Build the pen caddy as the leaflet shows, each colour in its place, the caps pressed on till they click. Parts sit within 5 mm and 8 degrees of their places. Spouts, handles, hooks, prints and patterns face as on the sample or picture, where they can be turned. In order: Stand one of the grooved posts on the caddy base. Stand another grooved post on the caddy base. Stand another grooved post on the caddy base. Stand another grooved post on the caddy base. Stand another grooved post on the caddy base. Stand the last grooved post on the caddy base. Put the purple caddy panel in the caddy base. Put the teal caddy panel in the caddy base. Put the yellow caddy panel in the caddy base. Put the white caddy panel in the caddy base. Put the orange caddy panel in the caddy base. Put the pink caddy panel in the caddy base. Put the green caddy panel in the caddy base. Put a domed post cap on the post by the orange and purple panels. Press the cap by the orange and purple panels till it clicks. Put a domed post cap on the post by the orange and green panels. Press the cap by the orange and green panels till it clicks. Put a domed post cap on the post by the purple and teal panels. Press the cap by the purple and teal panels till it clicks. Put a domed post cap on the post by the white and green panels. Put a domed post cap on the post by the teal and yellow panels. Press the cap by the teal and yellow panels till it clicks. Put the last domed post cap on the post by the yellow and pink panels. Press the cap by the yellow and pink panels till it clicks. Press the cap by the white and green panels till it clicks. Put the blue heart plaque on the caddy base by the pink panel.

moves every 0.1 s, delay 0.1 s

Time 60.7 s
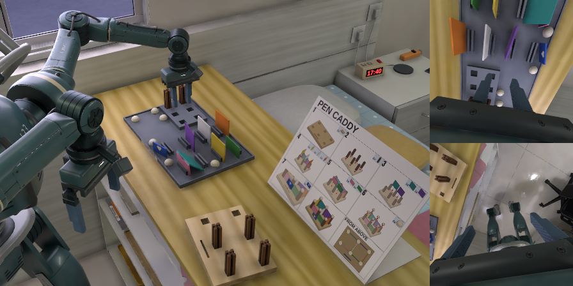C537 R446667416500600499461499408110e404622354 L476714586501600499412501452037e402648580

L479498549500498500500
L479498549501498500500
L479498549501498500500
L480500546
L486508532500499501500
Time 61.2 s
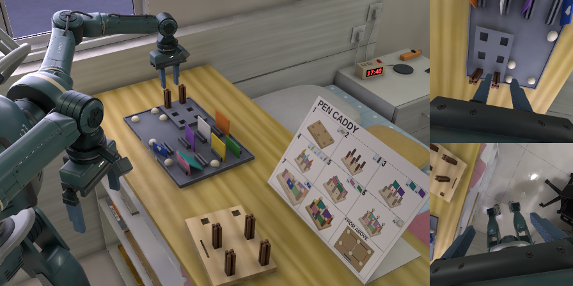C537 R446667416500600499461499408110e404622354 L465713613501600499414501449037e398648580

L494516516
L499513506
hold
hold
hold
L500509500501499499500
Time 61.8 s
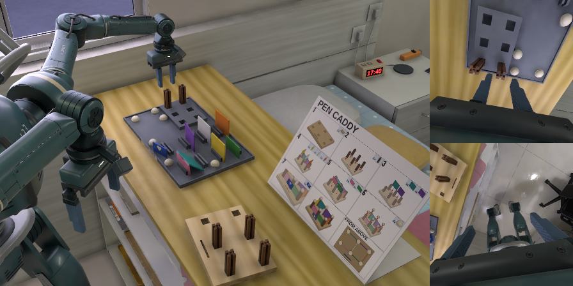C537 R446667416500600499461499408110e404622354 L462717620501600499414500449037e399650581

L500518501501498499500
L500522501
L500522500
L500521500
L500518500
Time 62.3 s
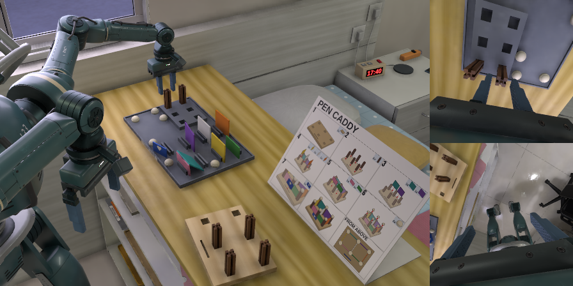C537 R446667416500600499461499408110e404622354 L462726620501600500415501447037e400652581

L500510500
hold
hold
L500500500500500500463
L500500500
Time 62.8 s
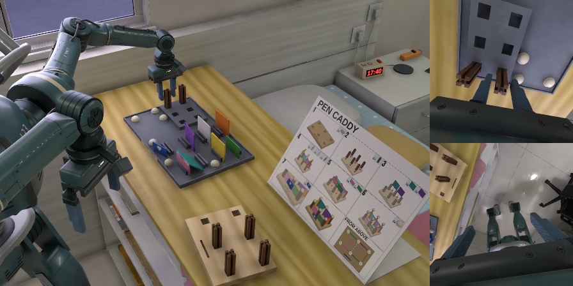C537 R446667416500600499461499408110e404622354 L462731620501600500415501447037e401654581

hold
hold
hold
hold
L500498500
L500491500
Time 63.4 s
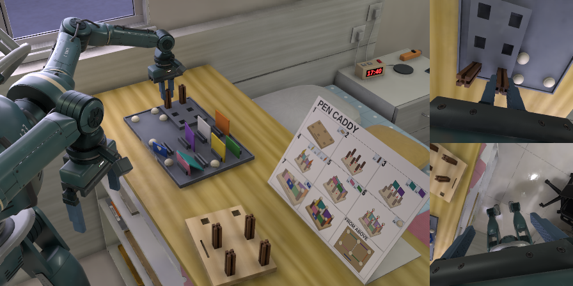C537 R446667416500600499461499408110e404622354 L462731620501600500415501447020e401654581

L500481500
L500468500
L500459498
L503457489
L506460478500501500500
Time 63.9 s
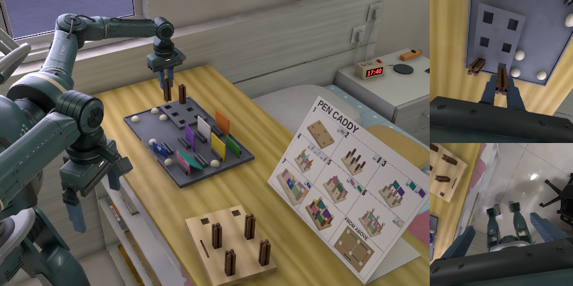C537 R446667416500600499461499408110e404622354 L462718620501600500415501447019e399650581

L509476464500502501500
L512492453500502501500
L514501448499502500500
L514502448499502500500
L514503447499503500500
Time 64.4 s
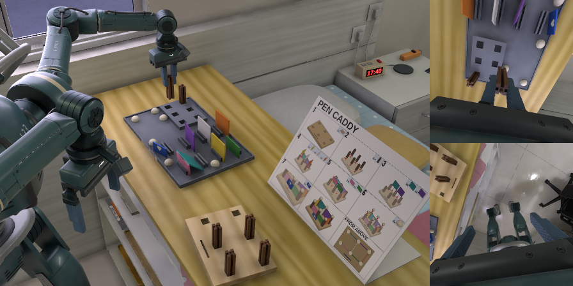C537 R446667416500600499461499408110e404622354 L467707599501600501414501450019e395645579

L514504447499503500500
L514503448499502500500
L513503447499502500500
L513503447500503500500
L514503448500503500500
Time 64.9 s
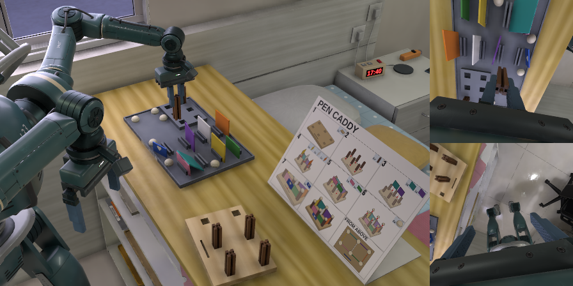C537 R446667416500600499461499408110e404622354 L474708570501600500411501454019e400644580

L514503448499502500500e528514502
L514503448499502500500e531517501
L513502448499502500500e534518499
L513503448500502500500e540523496
L514503447500503500500
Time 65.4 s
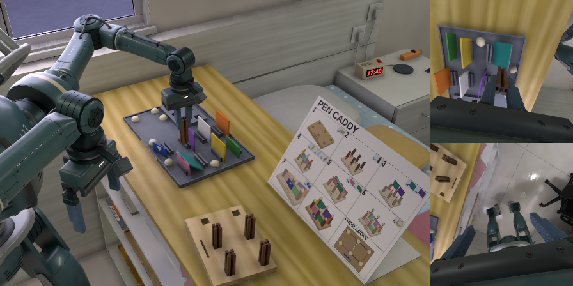C537 R446667416500600499461499408110e404623354 L481710542500600500409500458019e416652580

L514503448
L514503448500502500500
L514503448500503500500
L514502448499503500500
L513503448499502500500
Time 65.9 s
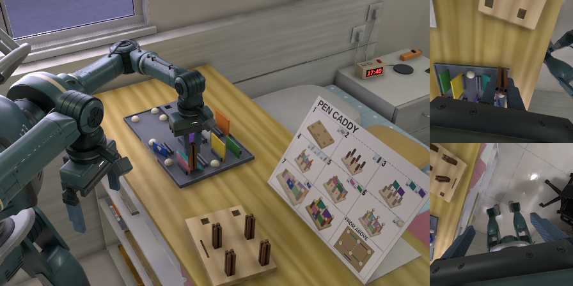C537 R446667416500600499461499408110e404622354 L488711513500600501408500462019e441668571

L513503448500502500500
L513507450500503500500
L511519458
L508530470
L504529484
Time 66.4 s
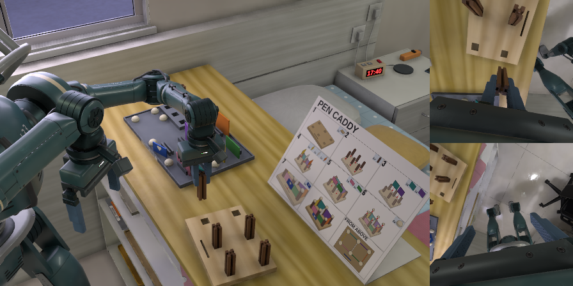C537 R446667416500600499461499408110e404622354 L494715486500600500406500466019e461681550

L501522495
L500511500
L499504501500501500500
L500500500
hold
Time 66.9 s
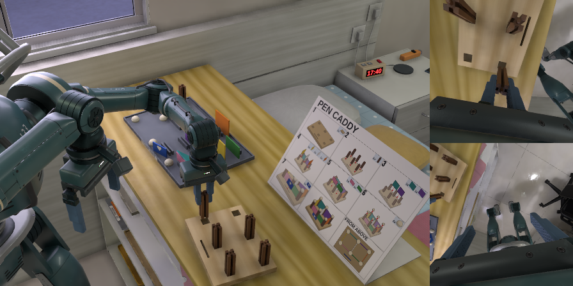C537 R446667416500600499461499408110e404622354 L495725482500600500406500466019e462685548

L500500499
L502501496499500499500
L503503494
L503504495
L501504498
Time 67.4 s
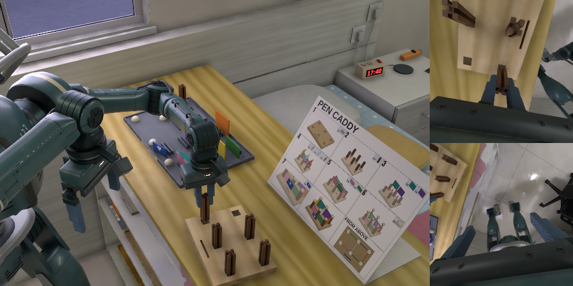C537 R446667416500600499461499408110e404622354 L496726480501600499406500467019e462686547

L500504500
L500504501
L500504501
L500504500
L500506500
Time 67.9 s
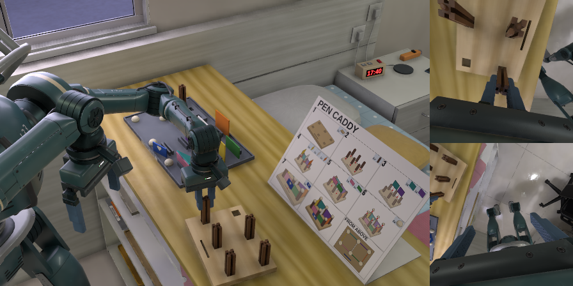C537 R446667416500600499461499408110e404622354 L496728480501600499406500467019e462687546

L500508500
L499510500
L499513500
L499514500
L499515500
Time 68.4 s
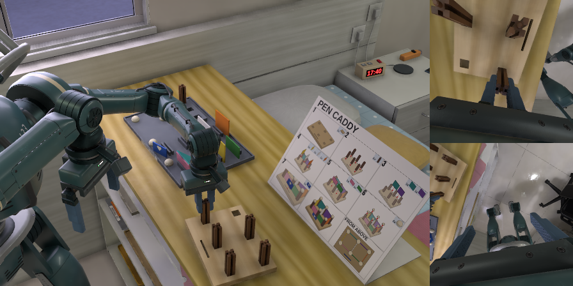C537 R446667416500600499461499408110e404622354 L496731480501600499406501466019e462688547

L499513501
hold
L499511501
hold
L499510501
L500505501
L500501501501500501514
L500500501
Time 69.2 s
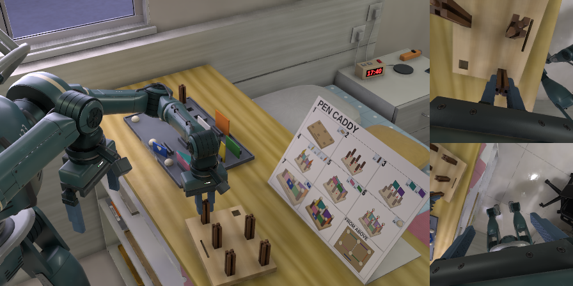C537 R446667416500600499461499408110e404623354 L496732480501600499406501466020e462688547

hold
hold
L500497500
L500486500
L500474502
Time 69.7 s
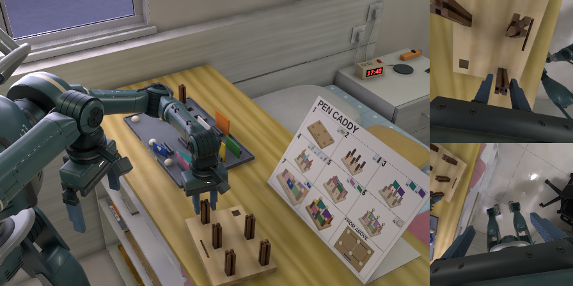C537 R446667416500600499461499408110e404622354 L496731480501600500406500466034e462688546

L498467514
L496467528500499500503
L493477541
L492491549500498500500
L491498552
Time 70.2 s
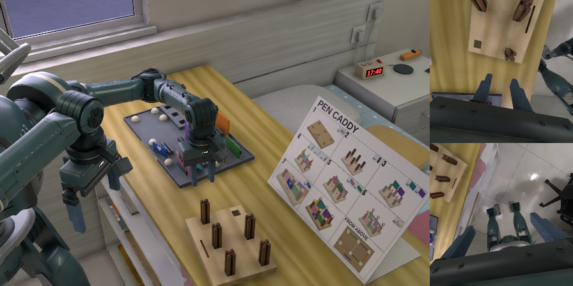C537 R446667416500600499461499408110e404622354 L494716494501600499406501465037e458680555

L491498552500498501500
L491498552500498501500
L492498552500498500500
L492499552501498500500
L492499552501497500500e461471516
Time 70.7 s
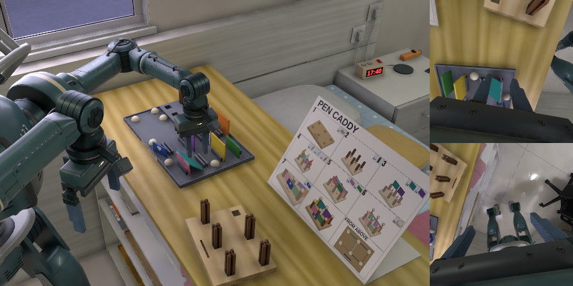C537 R446667416500600499461499408110e404623354 L490715523501600499408501462037e437666573

L491498553
L491498553500498500500
L491498553500498500500
L492498552500498500500
L492499553500498500500
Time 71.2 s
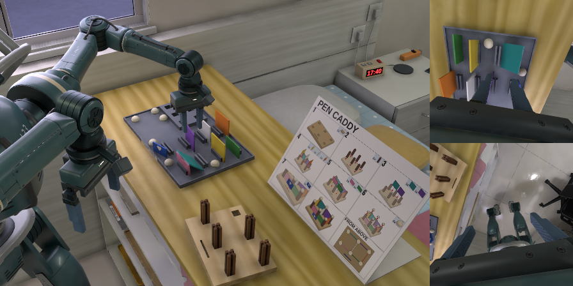C537 R446667416500600499461499408110e404623354 L486714552501600499409501458037e417651579

L492499552501498500500
L491498552501497500500
L491498553
L491498553500498500500
L492498552500498500500
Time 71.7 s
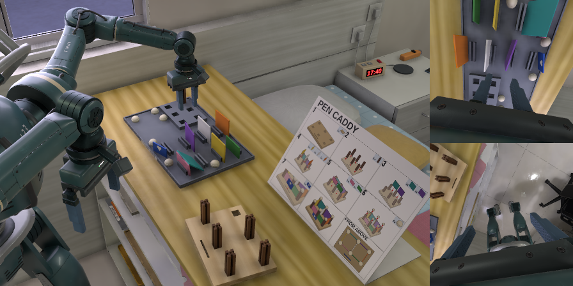C537 R446667416500600499461499408110e404623354 L482713581501600499411501454037e408645579

L492498552501498500500
L492499552501498501500
L492498553501498501500
L492499553500498500500
L491499552500498500500
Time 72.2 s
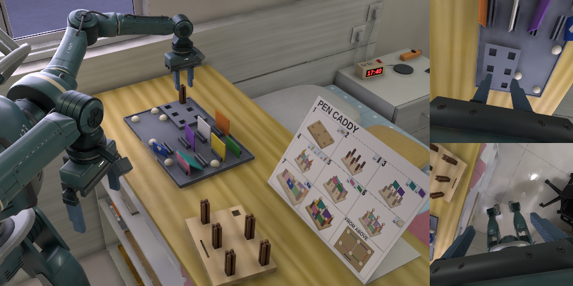C537 R446667416500600499461499408110e404623354 L478712609501600499413500451037e409647580

L492501548501498500500
L495509534501498500500
L498516516
L500512505
L500504501
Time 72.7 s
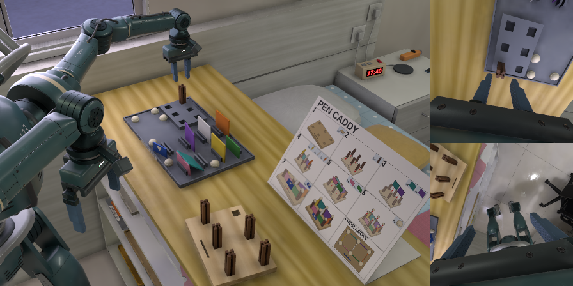C537 R446667416500600499461499408110e404623354 L475716627501600499414500448037e417654580

hold
hold
L501510500
L501519501501499500500
L501523501
L500523500
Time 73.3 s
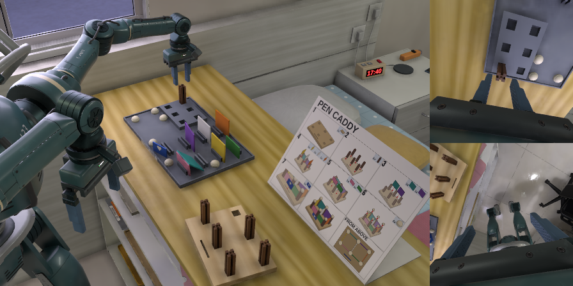C537 R446667416500600499461499408110e404623354 L475721628501600500415501448037e418655580

L499521500
L500518500
L500510500
L500503500
hold
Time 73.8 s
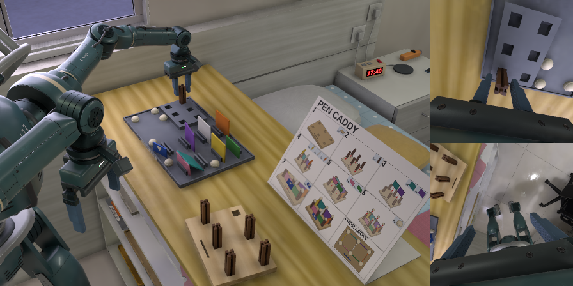C537 R446667416500600499461499408110e404623354 L475731628501600500415501448037e420657579

L500500500500500500463
hold
hold
hold
hold
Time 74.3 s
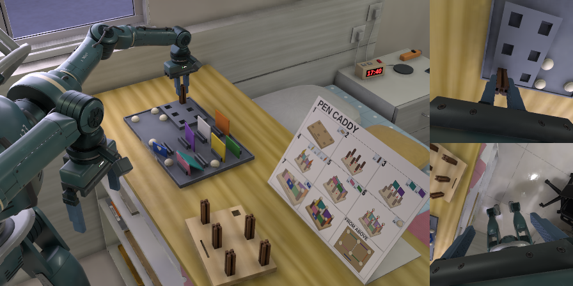C537 R446667416500600499461499408110e404623354 L475731628501600500415501447020e420657579

hold
L500498500
L500491500
L500481500
L500469500
L500461498
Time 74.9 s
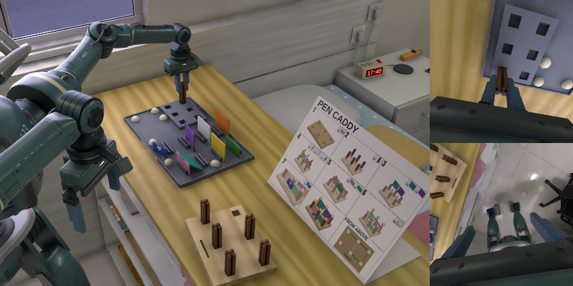C537 R446667416500600499461499408110e404623354 L475727628501600500415501448019e419656580

L503457491
L506458482
L511473468500502500500
L514489455
L516498450499502500500
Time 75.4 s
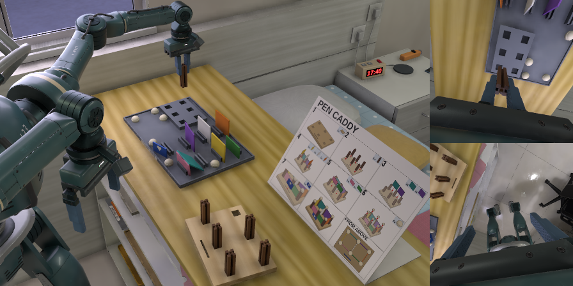C537 R446667416500600499461499408110e404623355 L478707620501600501414501448019e413650580

L517501449499503500500
L517502449
L516501449499502500500
L516501449499502500500
L516501449499503500500
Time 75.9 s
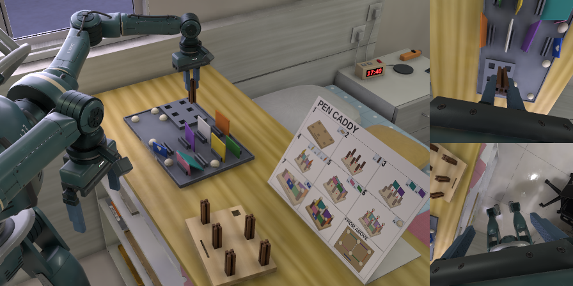C537 R446667416500600499461499408110e404623354 L486706592501600501412501452019e412647579

L517502449
L517501450500502500500
L516501450500503500500
L516501451
L516501450499502500500
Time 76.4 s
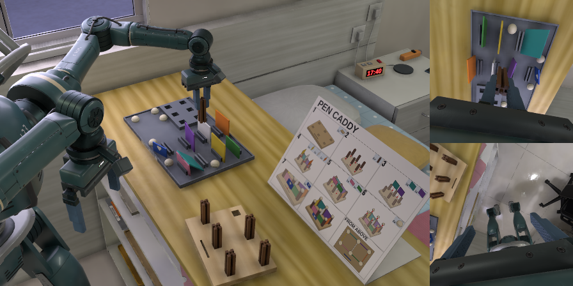C537 R446667416500600499461499408110e404623354 L494707564501600501410501456019e420652579

L516501449499503500500
L516501450
L516501450500502500500
L517501450500502500500
L517500450500502500500
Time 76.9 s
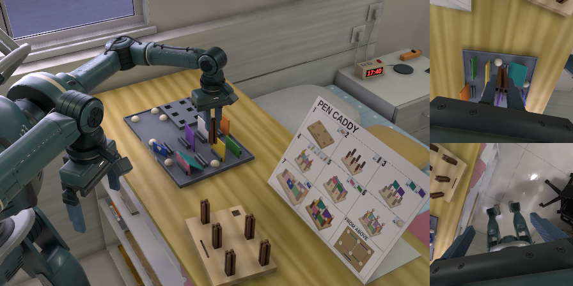C537 R446667416500600499461499408110e404623354 L502707537501600500408501460019e438666573

L517500449500502500500e537522471
L516501450500503500500e535514469
L516501450500503500500e532505469
L516502450500502500500e530499468
L515507451500502500500e527501467
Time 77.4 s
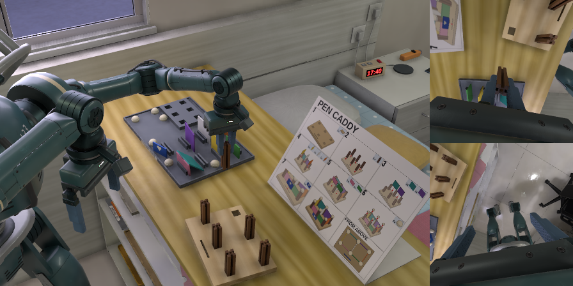C537 R446667416500600499461499408110e404623355 L511707509500600501407500464019e458676556

L514515456499502500500
L510529470
L505539486
L501535496
L500523500
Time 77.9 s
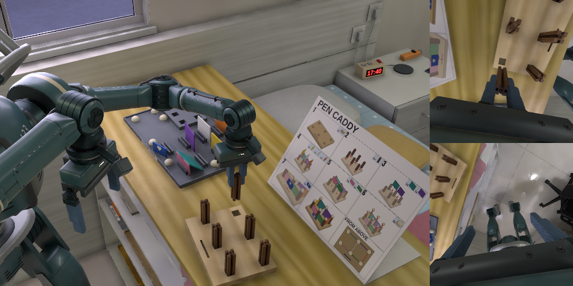C537 R446667416500600499461499408110e404623354 L517719490500600500406500466019e466681543

L499511500
hold
hold
hold
hold
L502502497500501500500
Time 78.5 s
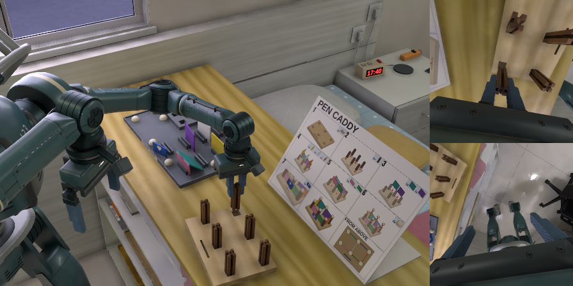C537 R446667416500600499461499408110e404623354 L517725489500600500406500466019e465683543

L503504494
L502505494
L501504498
L500504500
L500503501
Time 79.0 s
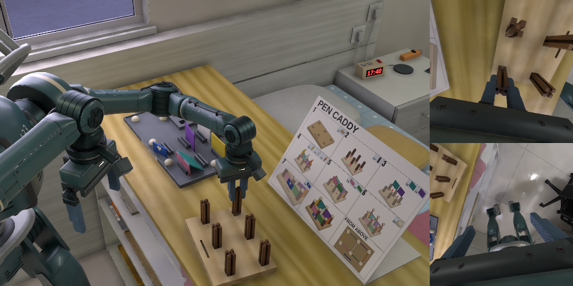C537 R446667416500600499461499408110e404623354 L517727488500600500406500467019e466684541

L500504500
L500504500
L500506500
L500508500
L499513500
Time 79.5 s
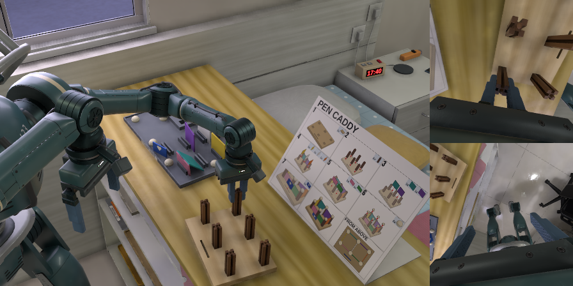C537 R446667416500600499461499408110e404623354 L517729488500600500406500467019e466684542

L499514501
L499515501
L499515501
L499514501
hold
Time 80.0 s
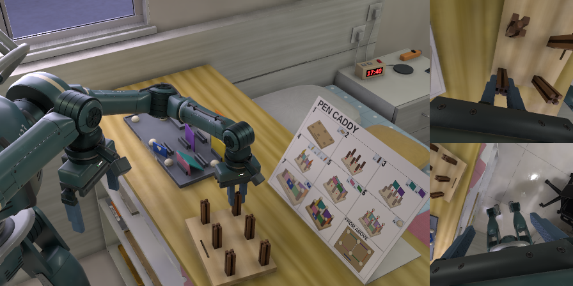C537 R445667416500600499461499408110e404623354 L517731487501600499406501467020e466685542

hold
hold
L500506501
L500502501501500501514
L500501501
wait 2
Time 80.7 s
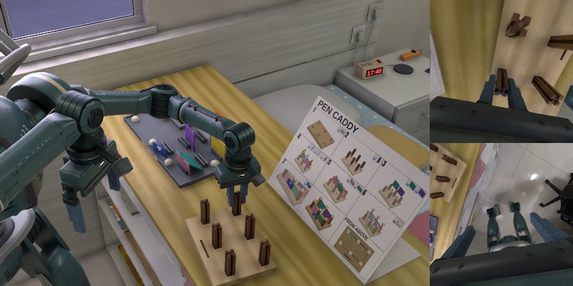C537 R446667416500600499461499408110e404623354 L517732488500600500406500467028e466686542

L500497500
L500487500
L499475502
L495467511
L490467523500500500486
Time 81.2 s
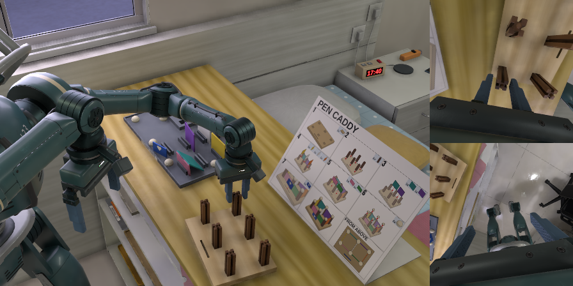C537 R446667416500600499461499408110e404623354 L517726488500600500406500467034e466684542

L485478535500499500500
L481492543
L479499546500499500500
L479500546500499500500
L479500546500499500500
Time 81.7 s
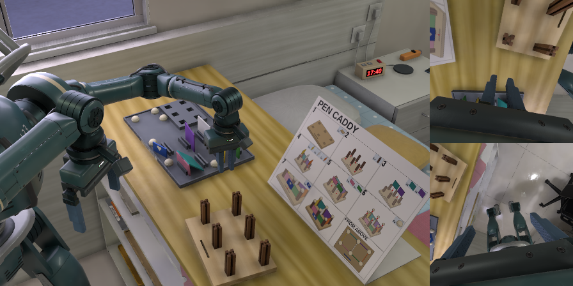C537 R446667416500600499461499408110e404623354 L509717507501600500406501466020e456677558

L479500546500499500500
L479500547500499500500
L480500547500499501500
L480500546500499501500
L479500546500499500500e462475514
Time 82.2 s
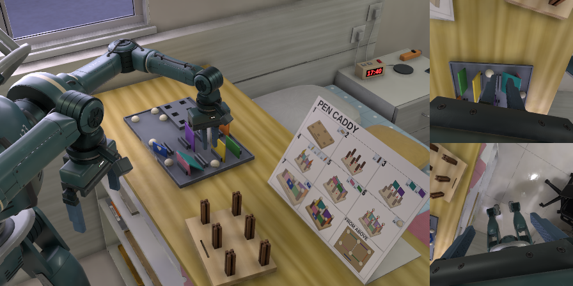C537 R446667416500600499461499408110e404623354 L498717533501600500407501464020e435665574

L479500546501498500500e463475510
L480500546e465478507
L480501546500499500500
L481503543
L487510529
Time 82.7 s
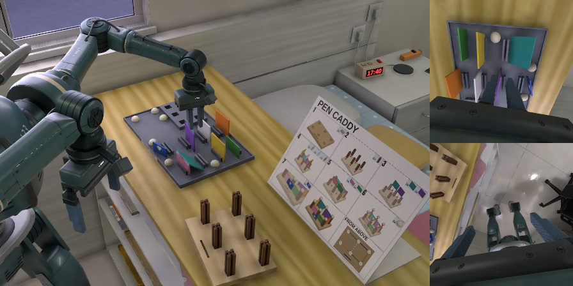C537 R446667416500600499461499408110e404623354 L488717558501600500408501462020e416652580

L494516513
L499512504
hold
hold
hold
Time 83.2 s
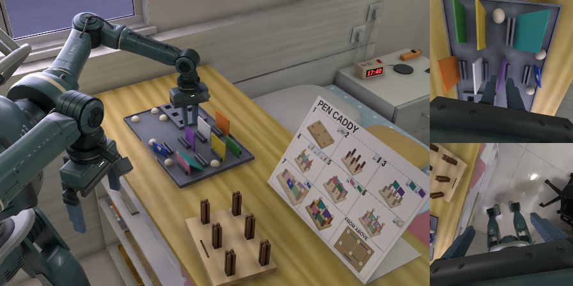C537 R446667416500600499461499408110e404623354 L484722566501600500408501462020e412649580

L499511501500499501500
L498521503
L498523502501499501500
L499520501
L500512500
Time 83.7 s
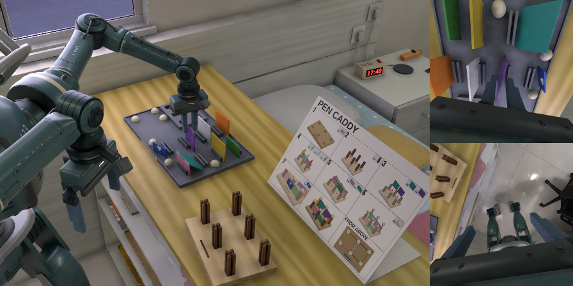C537 R446667416500600499461499408110e404623354 L484730567500600501408500461020e414650580

L500504500
hold
L500500500500500500480
hold
hold
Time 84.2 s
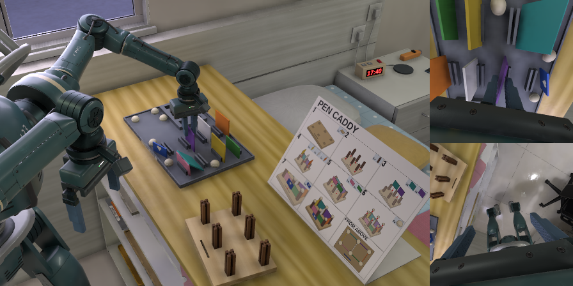C537 R446667416500600499461499408110e404623354 L484732567500600501408500460011e415651580

hold
L500498500
L500491500
L501482498
L504475490
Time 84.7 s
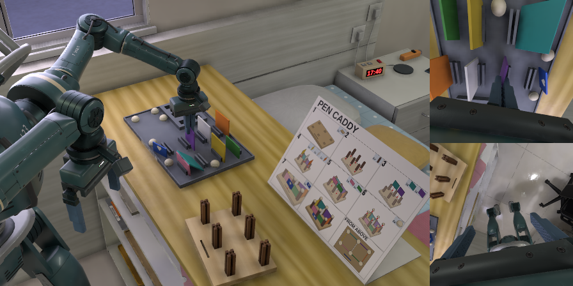C537 R446667416500600499461499408110e404623354 L484729567500600501408500460003e414650580

L508472481
L514477468
L519485458499501500500
L520488454
L520488453500501500500
